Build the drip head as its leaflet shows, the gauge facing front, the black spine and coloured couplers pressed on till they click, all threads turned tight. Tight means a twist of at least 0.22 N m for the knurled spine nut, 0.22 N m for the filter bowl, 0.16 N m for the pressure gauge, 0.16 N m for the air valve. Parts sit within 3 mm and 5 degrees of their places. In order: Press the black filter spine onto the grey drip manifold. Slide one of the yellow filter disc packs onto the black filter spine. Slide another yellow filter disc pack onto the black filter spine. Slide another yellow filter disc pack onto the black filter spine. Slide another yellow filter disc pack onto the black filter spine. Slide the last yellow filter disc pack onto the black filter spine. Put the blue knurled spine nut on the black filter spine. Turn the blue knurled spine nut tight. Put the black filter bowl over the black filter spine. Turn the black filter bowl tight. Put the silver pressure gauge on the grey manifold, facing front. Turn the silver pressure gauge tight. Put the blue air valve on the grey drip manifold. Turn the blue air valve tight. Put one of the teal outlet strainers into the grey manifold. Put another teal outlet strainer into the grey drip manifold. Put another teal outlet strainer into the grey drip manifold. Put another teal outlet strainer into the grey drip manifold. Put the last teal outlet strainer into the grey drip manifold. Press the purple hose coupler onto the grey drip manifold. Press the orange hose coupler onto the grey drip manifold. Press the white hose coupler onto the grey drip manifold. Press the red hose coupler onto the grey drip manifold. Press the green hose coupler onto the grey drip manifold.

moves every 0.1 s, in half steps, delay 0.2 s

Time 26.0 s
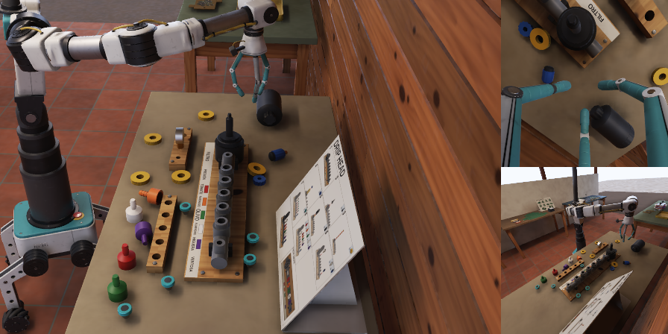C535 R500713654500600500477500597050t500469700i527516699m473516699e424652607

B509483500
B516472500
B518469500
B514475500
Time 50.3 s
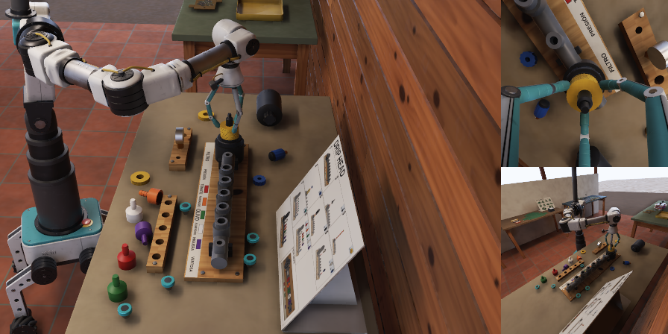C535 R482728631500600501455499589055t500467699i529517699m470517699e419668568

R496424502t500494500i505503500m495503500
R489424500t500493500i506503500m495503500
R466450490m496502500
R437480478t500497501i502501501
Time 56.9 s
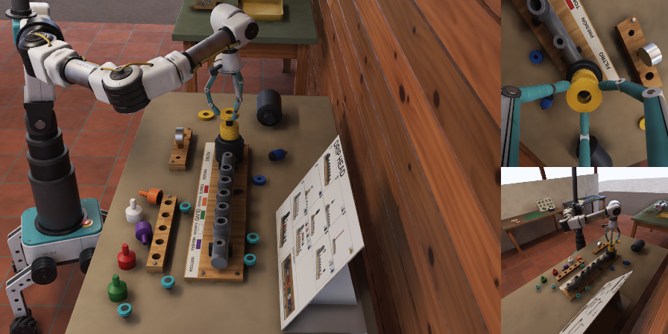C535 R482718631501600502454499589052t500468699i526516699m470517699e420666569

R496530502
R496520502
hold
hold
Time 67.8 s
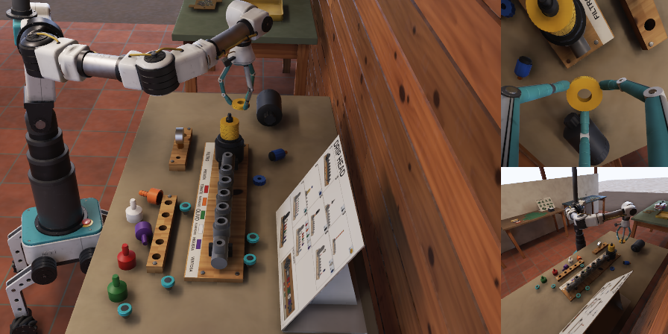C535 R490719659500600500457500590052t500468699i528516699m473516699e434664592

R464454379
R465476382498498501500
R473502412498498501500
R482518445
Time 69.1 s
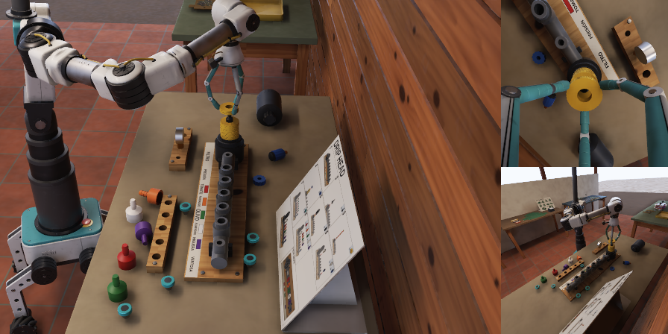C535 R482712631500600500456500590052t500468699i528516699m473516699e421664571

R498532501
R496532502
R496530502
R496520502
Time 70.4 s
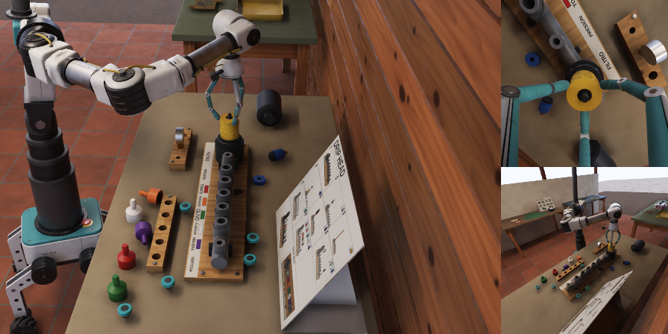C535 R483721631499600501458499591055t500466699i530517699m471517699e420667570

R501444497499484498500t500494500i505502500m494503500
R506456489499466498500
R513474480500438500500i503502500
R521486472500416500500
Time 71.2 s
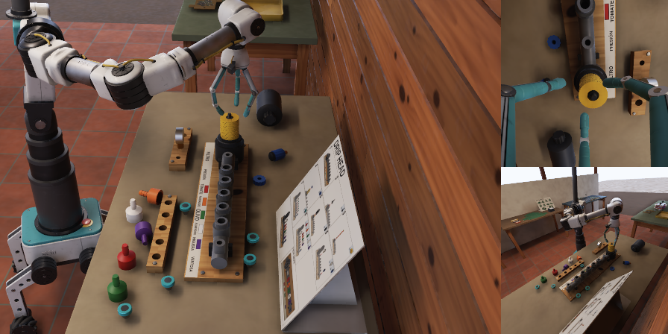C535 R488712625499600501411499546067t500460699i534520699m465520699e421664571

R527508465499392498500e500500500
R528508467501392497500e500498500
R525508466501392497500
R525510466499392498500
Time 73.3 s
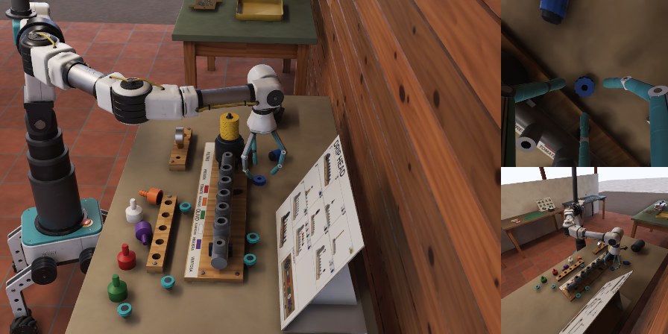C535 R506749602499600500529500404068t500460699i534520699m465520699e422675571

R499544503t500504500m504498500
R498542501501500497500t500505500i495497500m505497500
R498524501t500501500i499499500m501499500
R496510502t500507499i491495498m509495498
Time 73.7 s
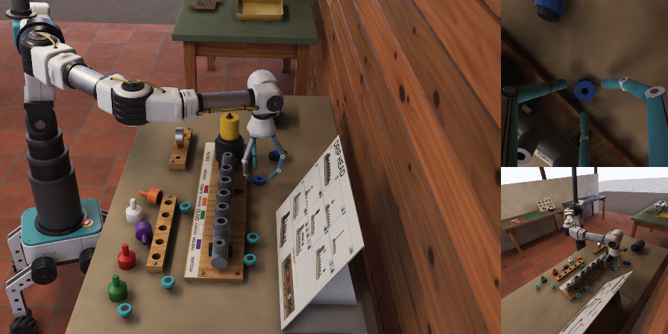C535 R506756603499600500529500404059t500464699i531518700m469518700e422678572

Rt500502500i498499500m502499500
Rt500506499i493496498m508496498
Rt500499501i503501501m498501501
Rt500501500i499499500m501499500
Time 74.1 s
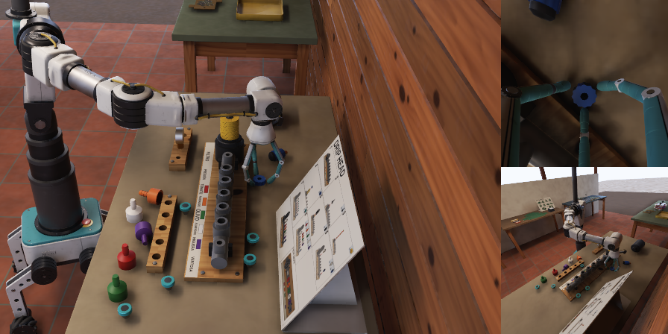C535 R506758603500600500529500404044t500470699i524514699m476514699e422678571

R496496502500502500500t500504501i498498501m503498501
Rt500505500i496498500m504498500
R498496501500504500500t500505500i496498500m504498500
R498496501t500501500i499500500m501499500
R498496501500504500500t500507498i491495497m509495497
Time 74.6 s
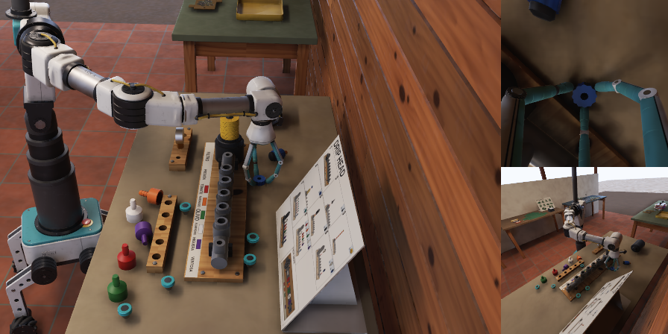C535 R506758603500600500528500404038t500474700i522512699m479512699e422678571

R496492502t500516495i480489493m520488493
R496470502t500524492i470483488m530483488
R497440503t500524492i471483488m530482487
R494404507500494500500
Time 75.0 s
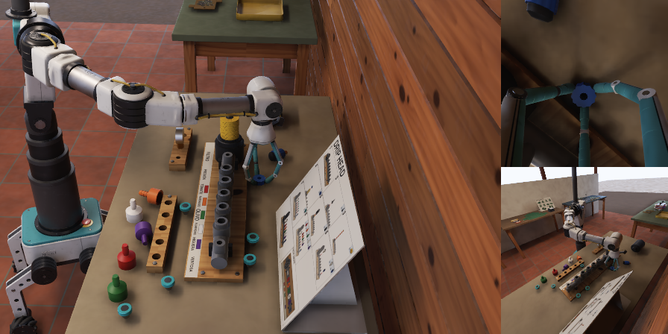C535 R506757603500600500526500403032t500477698i519512698m481512699e422678571

R489378511498486501500m528482488
R482362520498468501500
R472360531500452500500
R460374544500428500500
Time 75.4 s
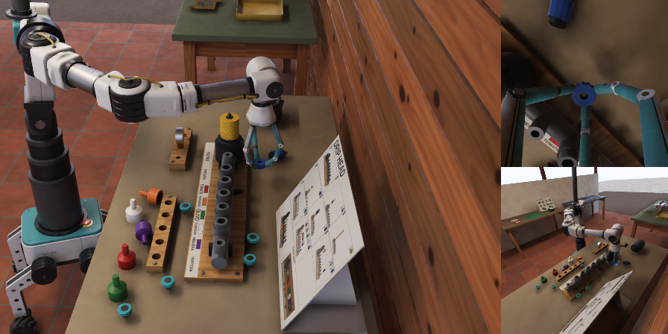C535 R504734605500600500538500408031t500477698i518512698m482512698e421672571

R449392555500412500500i474481489m527481488
R444418564498400501500
R443438566498396501500e502478504
R444452568499394503500e502482506
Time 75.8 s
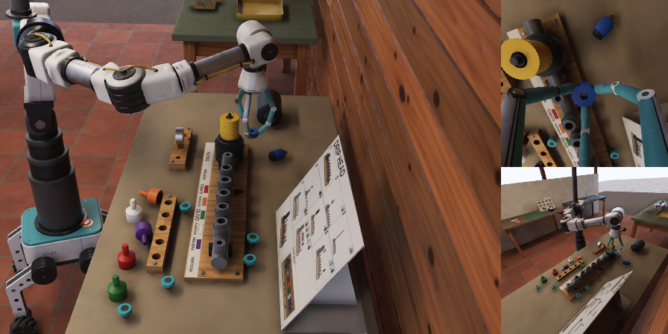C535 R496716615501600500581499441031t500477698i518512698m482512698e421666570

R443460566501396502500
R444470564501400502500
R450480557501410502500i474480488m526480488
R461498542501432502500
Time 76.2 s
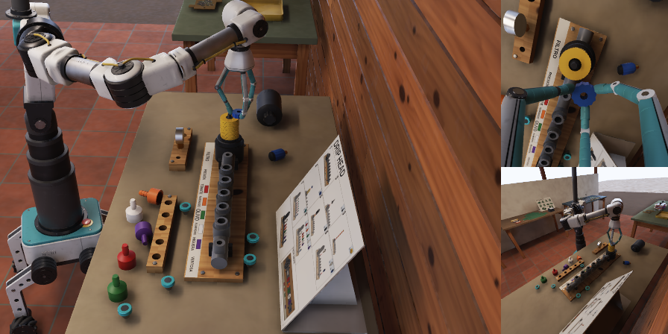C535 R487710625500600500600500494031t500477698i518512698m482512698e421663571

R475512528501456502500
R486514514500478500500
hold
R494500502500498500500
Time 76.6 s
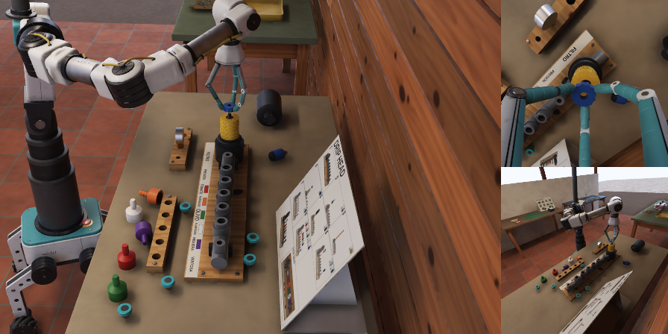C535 R483712631500600500596500527031t500477698i518512698m482511698e421664571

R496498502
hold
R498500501
R499506503t500523493i475479489m526479488
R499514503
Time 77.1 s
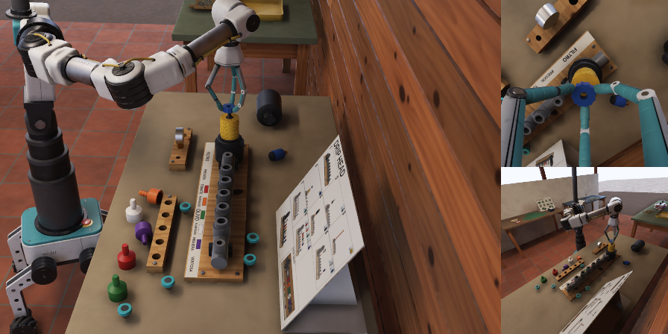C535 R482712631500600500596500528031t500477698i518512698m482511698e421664571

R499520503502500499500
R499520503
R498512501
hold
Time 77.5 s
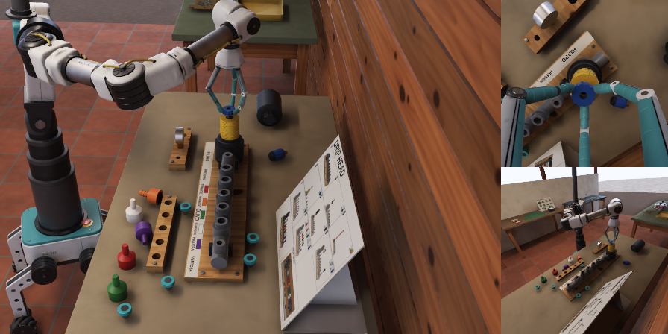C535 R483715631500600500596500528031t500476699i518511698m482510698e421665571

hold
R498504501498514501500
R496504502498532501500
R496500502500558500500i476479488m525479488
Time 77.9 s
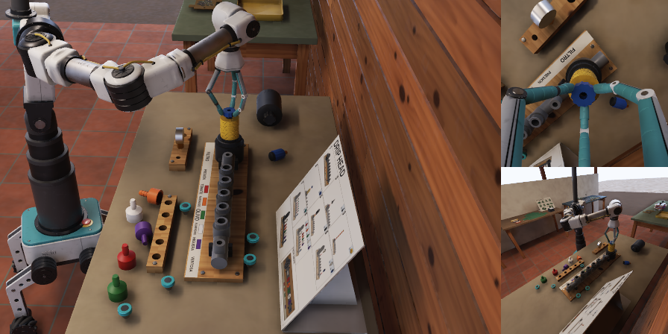C535 R483716631500600501596499528031t500476699i518511698m482511698e421665571

R494500500500582500500e496500495
R494500500500604500500
R494500500500622500500
R494500500500630500500
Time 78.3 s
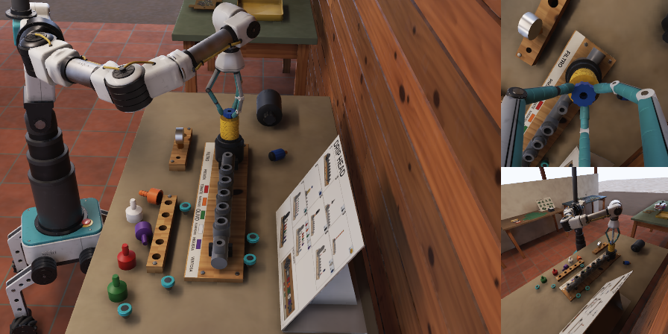C535 R483716631500600500599500490031t500476699i519511698m482511698e421665570

R494500500500634500500e496500495
R494500502500634500500
R494498502500634500500t500524492m524479488
R494500502500634500500
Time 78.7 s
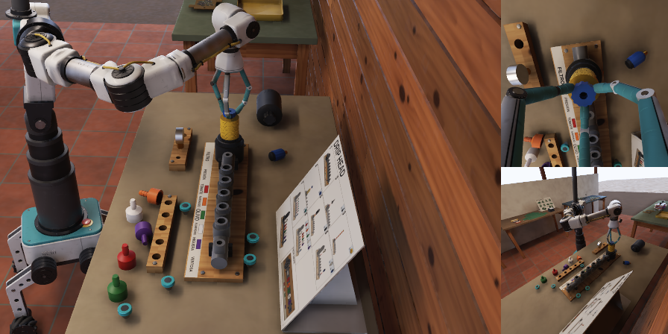C535 R483716631501600500562500422031t500476699i519510698m482511698e420665570

R495500504500636500500
R495498504500636500500i476480489m523479489e500500500
R495498504500634500500
R495498504500634500500
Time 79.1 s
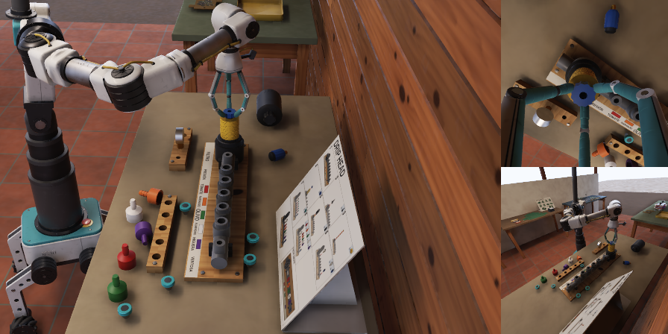C535 R482716631500600500484500401031t500476699i519510698m482510698e421665570

R495500504500634500500
R498500505500634500500e500496500
R498498505500634500500
R499498503500634500500
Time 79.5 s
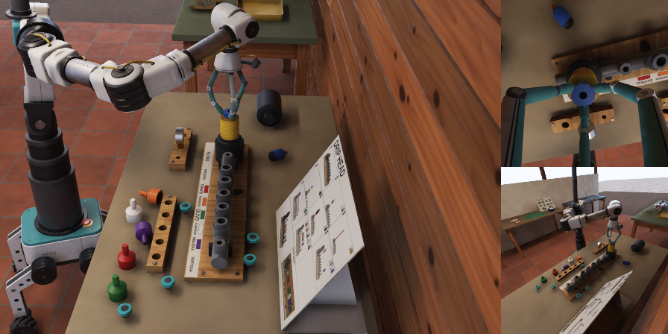C535 R482716631500600500416500446031t500476699i519510698m482510698e420665570

R499498503500634500500m522478489
R499500503500634500500
R499500503500634500500
R501498502501632502500e501496502
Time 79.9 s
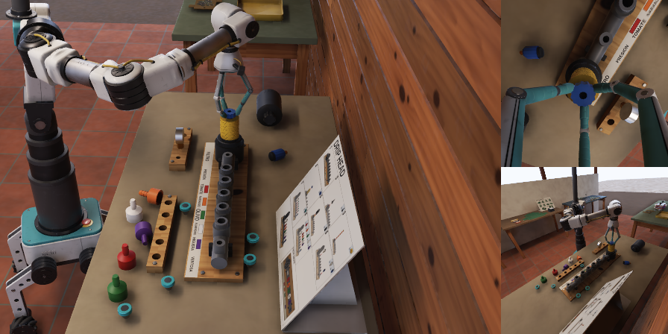C535 R482716632500600500407500536032t500476699i519510698m482510698e421665570

R500498500501632502500
R500498500500634500500
R498500501500634500500
R497500499500634500500
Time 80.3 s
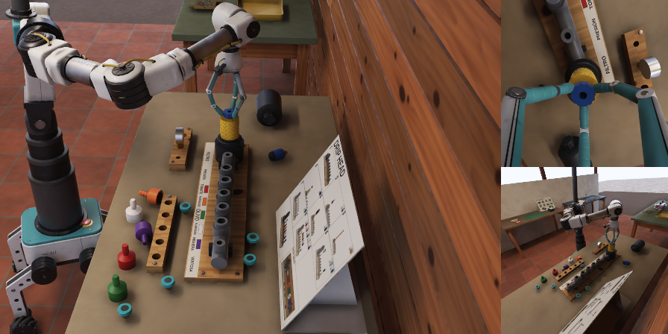C535 R482717632500600500463500593032t500476699i518510698m482510698e421664571

R497498499500630500500
R497498499500614500500
R497498499500590500500e500496500
R496498500501556502500
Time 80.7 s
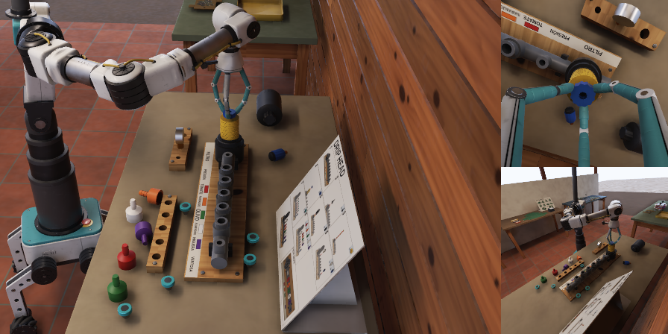C535 R483717632500600500541500591032t500476699i518510698m482510698e421664571

R496498500i478480489
hold
hold
hold
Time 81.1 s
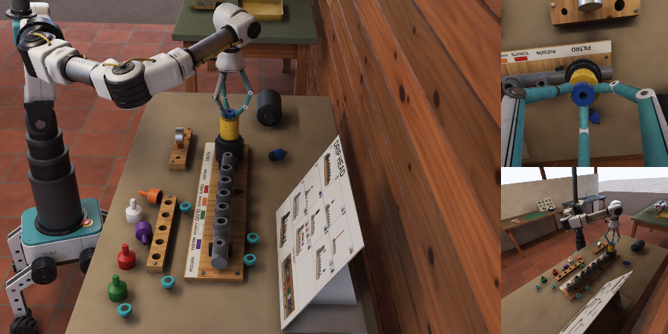C535 R483717632499600501562500578032t500476699i518510698m482510698e421664571

R496496502500500500500
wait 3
R496496502500500500500
Rm521478489
hold
hold
R496498500500498500500t500518495i485486493m516485493
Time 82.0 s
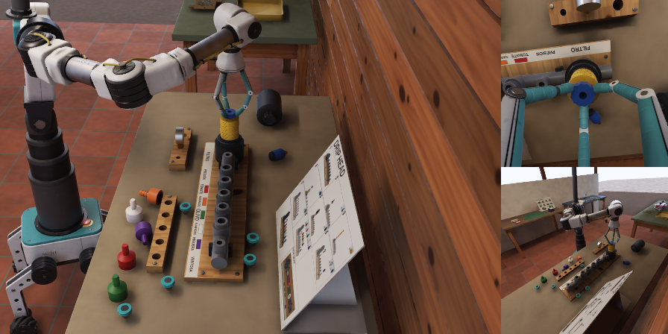C535 R483717632499600501562500578032t500475699i518510698m481509698e421664571

R494498500499494498500t500505499i496496499m505496499
R494498500499484498500t500499500i501500500m499500500
R496498500500470500500t500498500i501500500m499500500
R496500500500446500500t500498500i502500500m499500500
R497498499500424500500t500498500i502500500m499501500
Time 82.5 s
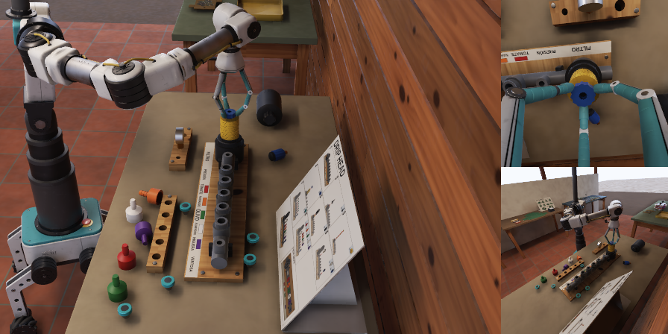C535 R483717632500600500555500584036t500474699i519512699m479511699e421664571

R496498502500400500500t500498500i503499500
R496496502500384500500t500499500
R496496502499374498500t500501500
R496492500499370498500t500501500e496500495
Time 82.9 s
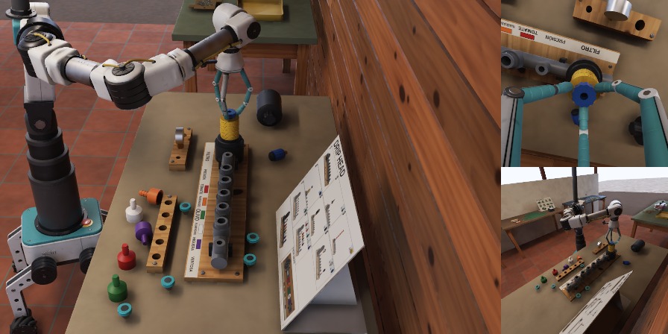C535 R483717632499600500501500600040t500471699i522512699m477511699e421664571

R496492500499370498500i501501500m499501500e497494497
R496494502500370500500t500499500i502502500m498502500
R497496503500370500500
R496498502500370500500
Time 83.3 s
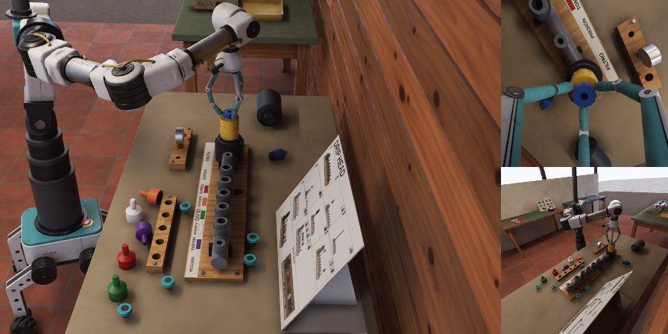C535 R482716631500600500429500570042t500472699i524513699m477512699e421664570

R498498501500370500500m499501500
R496498502500370500500t500499500
R496496502500370500500i501501500
R496496502500370500500t500499501e496502495
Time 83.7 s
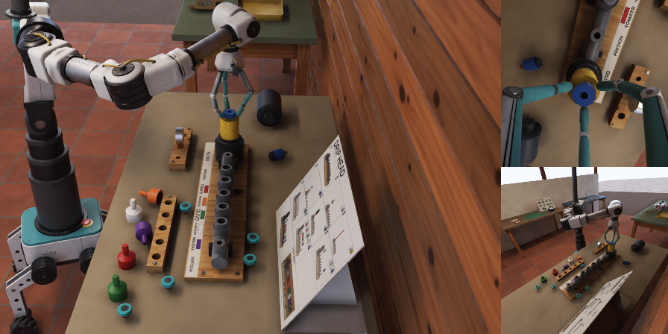C535 R482716631500600500400500507044t500472699i525514699m475514699e421665571

R498496501502370499500
R498498501502370499500m499501500
R498498501500370500500
R496498502499370498500e500496500
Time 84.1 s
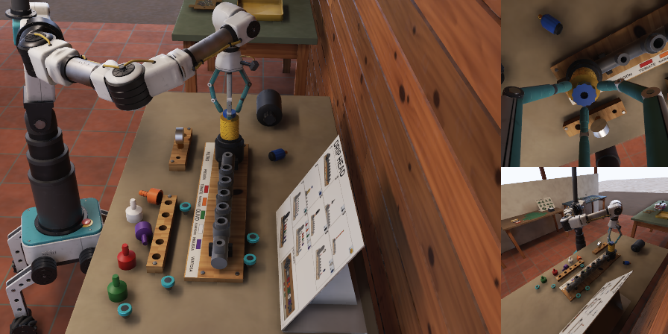C535 R482716631500600500427500432046t500470700i526515699m475514699e421665571

R497496503499368498500
R496496502502368499500
R496498502500370500500
R498498501500370500500
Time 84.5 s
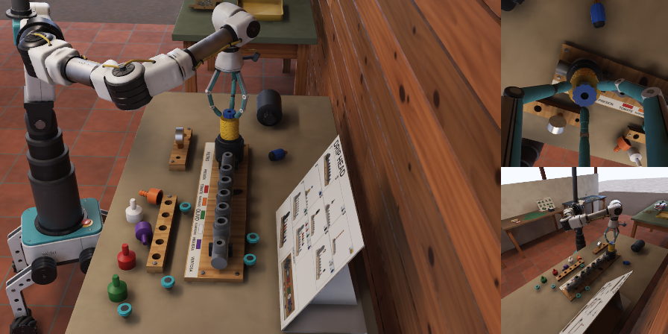C535 R482716631500600500499500400047t500470700i526515699m474515699e421664570

R496496502500370500500
R496496502500370500500
R496496502500370500500e500500500
R498498501500374500500
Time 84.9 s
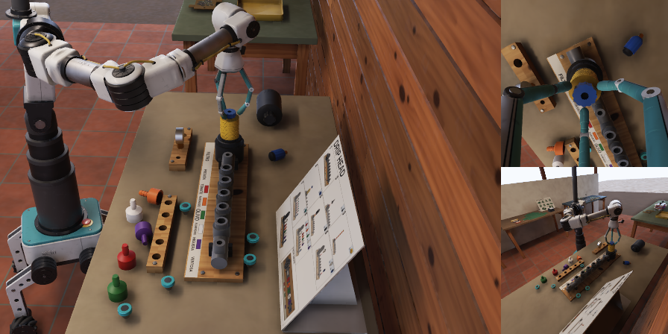C535 R482716631500600500572500431047t500470700i526515699m474515699e421665571

R499498503500390500500
R496498502500412500500
R496498502500446500500
hold
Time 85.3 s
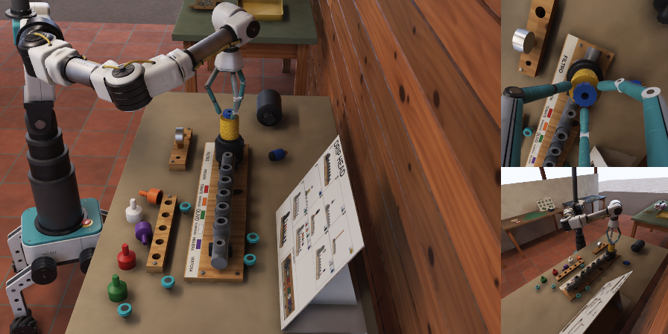C535 R482716631500600500600500498047t500470700i526515699m474515699e421665571

hold
hold
hold
Rt500506500i497498501m504498501
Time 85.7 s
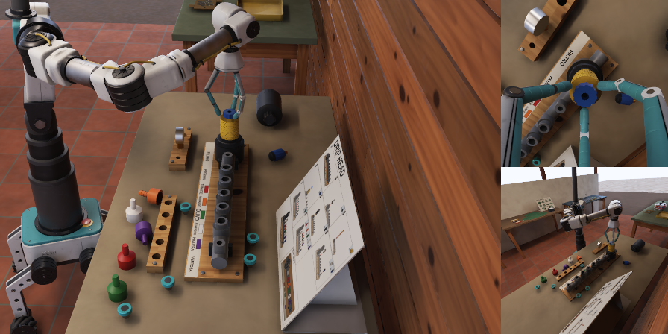C535 R482716631500600500599500514047t500470700i526515699m474515699e421665571

R499496503500504500500
R499496503500508500500t500506499i496498500m504498500
R496496502500514500500t500503500i495497500m504497500
R496496502500530500500t500508498i491495497m510494497
R496498502500552500500t500515496i483490494m518489494
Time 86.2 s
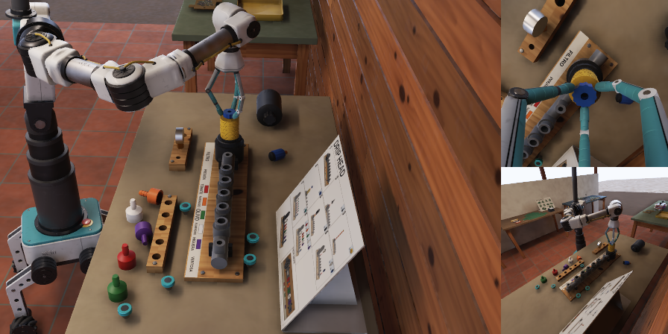C535 R482716631500600500600500508036t500477700i521512700m478513700e421665571

R496498502500584500500t500516494i480489492m520487492e500494500
R496496502499610498500t500514496i483491495m517488494
R496496502499626498500t500512496i485492495m515488494
R496496502500632500500
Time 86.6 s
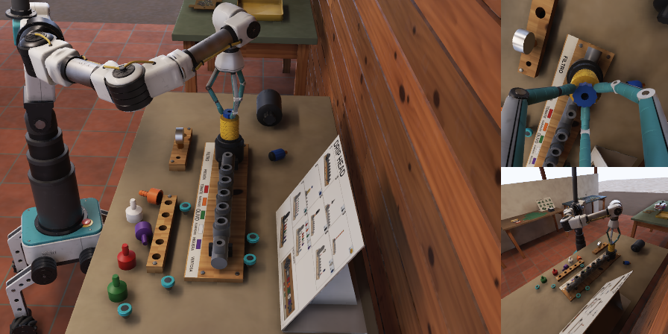C535 R482716631500600500594500465033t500479699i520512699m480513699e421665571

R498496501500634500500m514488495
R496496502500634500500i484491495
R496496502500634500500t500513496i483491494m516487494
R496496502500634500500t500514496e500498500
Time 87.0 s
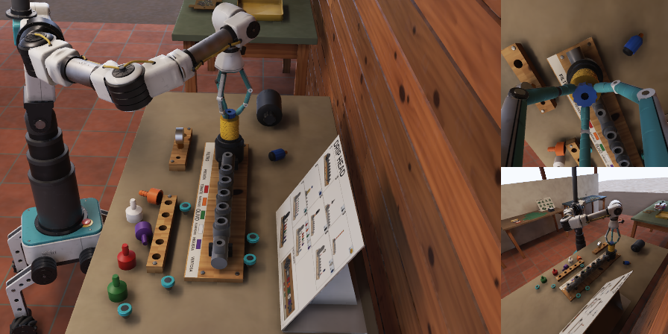C535 R482716631500600500538500407033t500478699i520511699m480513699e421665571

R496496502500634500500
R496496502500636500500m516487494
R496496502500636500500
R496496502500634500500
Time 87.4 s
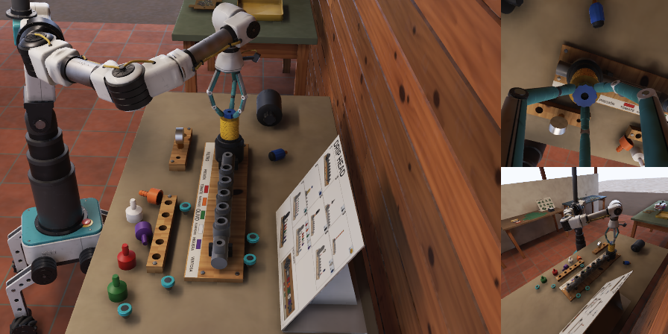C535 R483716631500600500447500415033t500478699i520511699m480512699e421665570

R496496502500634500500e500496500
R496496502500634500500
R496496502500634500500
R496496502500634500500
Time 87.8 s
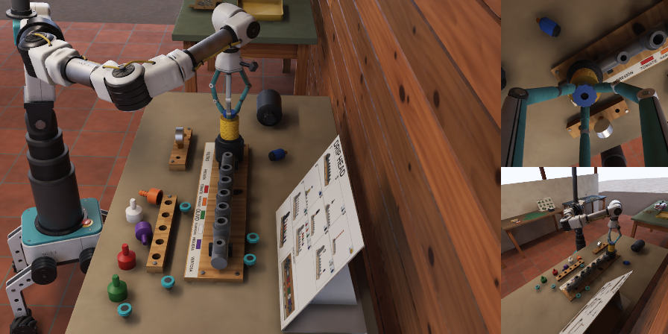C535 R483717631500600500402500483033t500478699i520511699m480512699e421664570

R496496502500634500500
R496496502500636500500
R496496502500636500500e500498500
R496496502500634500500
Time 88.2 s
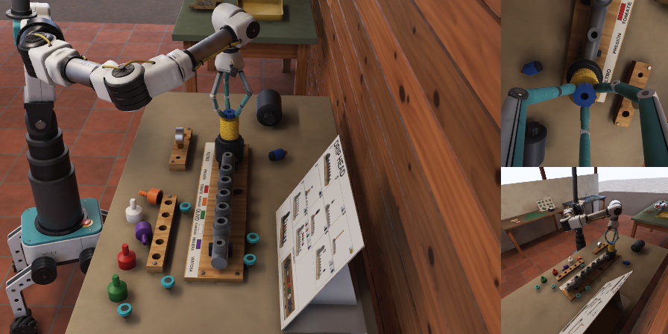C535 R483717631500600500415500553033t500478699i520511699m480512699e421665570

R496496502500634500500m516486493
R497496503500634500500
R497496503500634500500t500515496i483490494m517486493e501494502
R496496502500632500500i482489494m518485493
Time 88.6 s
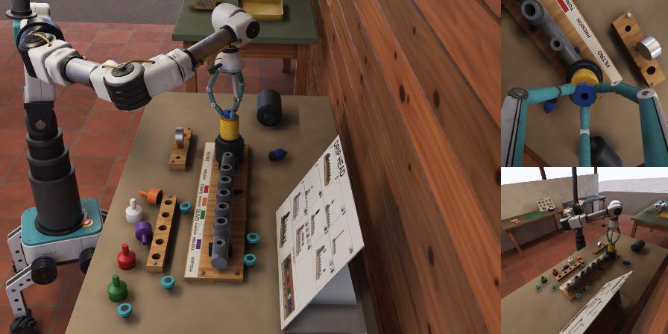C535 R482717631500600500493500600033t500478699i520512699m480512699e421665570

R496496502500614500500t500516495i481489493
R496496502500590500500t500517495m519485492
R498496501500556500500
hold
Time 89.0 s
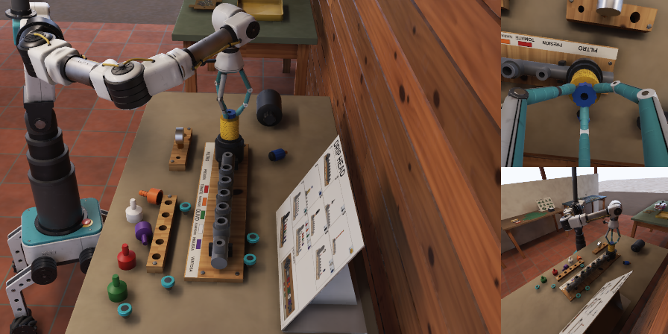C535 R482717631500600500552500585033t500478699i519512699m480512699e421664570

hold
Ri481488493m520484492
hold
Rt500513496i486491495m515488494
R496496502500498500500t500504499i495497499m505496499
R496496502500496500500t500499500i500501500m499500500
R496496502500486500500t500499500i501501500m499501500
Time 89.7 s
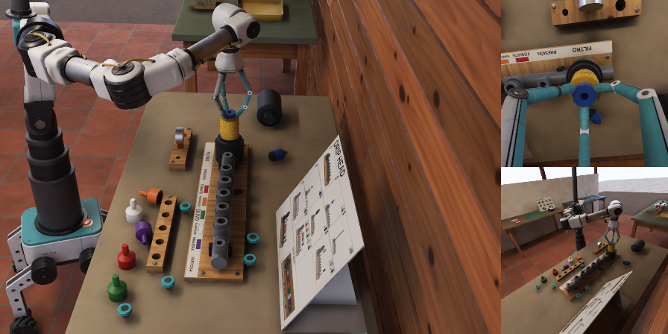C535 R482717631500600500561500579034t500478699i520512699m479512699e421664570

R496496502500472500500t500498500i502501500m499501500
R498496501500446500500t500498500m499501500
R498496501500424500500t500496500i503501500m497502500
R498498501500400500500t500497500
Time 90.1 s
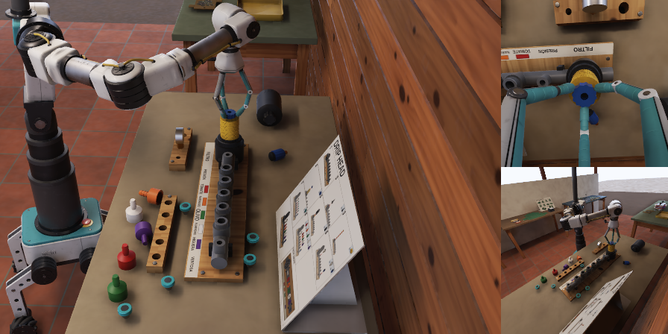C535 R482716631500600500547500588039t500475699i522513699m478513700e421664570

R496498502500384500500
R496496502500374500500t500499500i502501500e500498500
R496496502500370500500t500499500
R497496503500370500500
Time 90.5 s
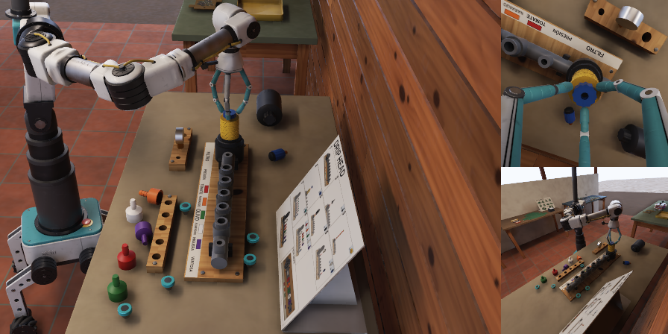C535 R482717631500600500481500598045t500472699i524514699m475515700e421664571

R496498502500370500500t500499500
R496498502502370499500
R496496502502370499500
R498496501499370498500e500498500
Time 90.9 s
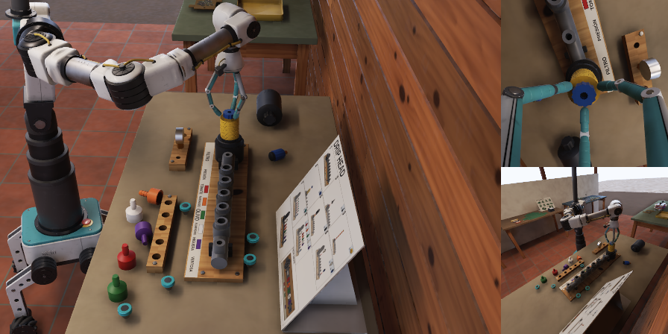C535 R482717631499600500422500562046t500471699i525515699m475515700e421665571

R498498501499370498500
R497498503500370500500
R496498502500370500500
R496496502500370500500
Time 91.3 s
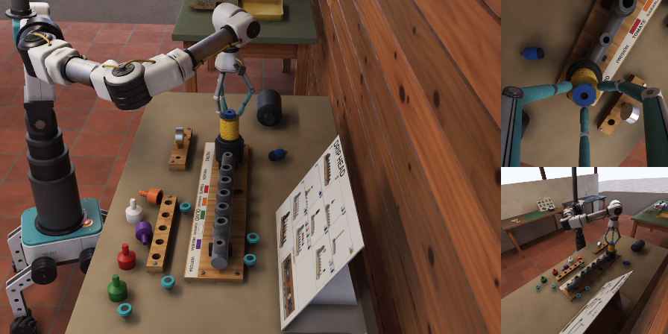C535 R482716631500600500401500486046t500471699i525515699m475515700e421664571

R496496502500372500500
R496496502500372500500e496500495
R498498501502370499500
R498496501502370499500
